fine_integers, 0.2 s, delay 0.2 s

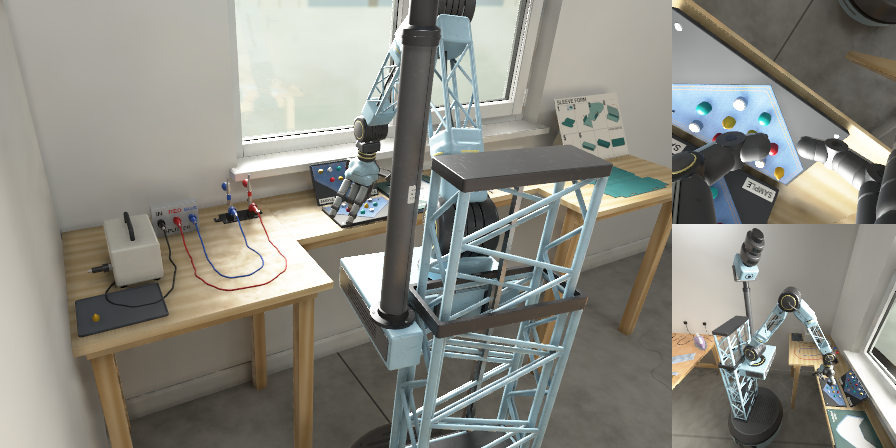R 649 1 58, 16 2 -99, -66 75 -9, 25, tips 0 -25 158, 30 122 159, 0 23 160, -30 125 157. Base. Camera -785 579 773, 84 -29 -46, -31 -95 3
64946,81,5796,-10613,27893,-521,2519,0,-2534,15823,3034,12204,15939,0,2315,16029,-3034,12451,15676,0,0,0

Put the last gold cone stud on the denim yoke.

58941,9054,5840,-12020,26394,-949,2529,0,-2545,15811,3034,12595,15549,0,2329,16021,-3034,12459,15667,2,1,-3
